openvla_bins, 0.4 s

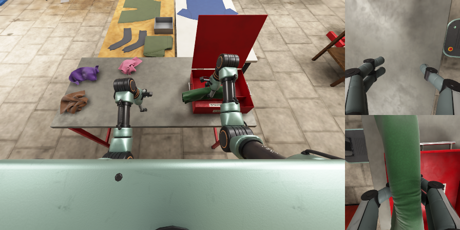R 205 -123 751, -12 42 90, -1 -91 42, 0, tips 0 -5 142, 12 10 146, -12 8 145. L -162 -75 769, 17 20 96, 2 98 -21, 70, tips 0 44 146, 12 -43 147, -12 -42 147. Base. Head 0 63. Camera 1637, 0 -45 -89

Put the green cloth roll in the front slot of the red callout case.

128 128 128 128 128 128 0 128 128 128 128 128 128 128 128 128 128 128 128 128 128 128 142 128 128 128 128 128 128 128 128 128 129 115 128 128 128
